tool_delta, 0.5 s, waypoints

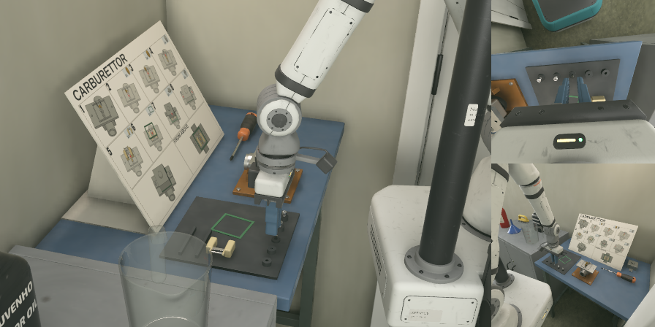R 63 663 949, 0 100 0, -26 0 -97, 15. Base. Camera 699, 1 49 87, 100 -2 0

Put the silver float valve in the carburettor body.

R499499513 B500500500
